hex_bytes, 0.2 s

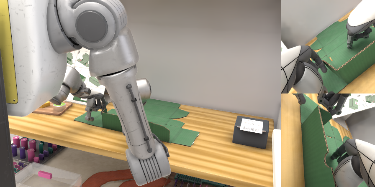R -2 529 1159, 25 96 14, -41 -2 91, 76, tips 8 -12 132, 14 113 134, 6 47 80, -11 43 71. L -163 502 1186, 13 99 3, -53 10 -84, 30, tips 14 -18 123, 16 -83 124, 7 -47 80, -11 -44 71. Base. Camera 540, 1 31 95, 100 -3 0

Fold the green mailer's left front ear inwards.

80080080080080080068B80181480180D7F67FE8008008008008008009817A87C178C8FE7F1B778007EC7F27FF8097F3800800800800800800800800800
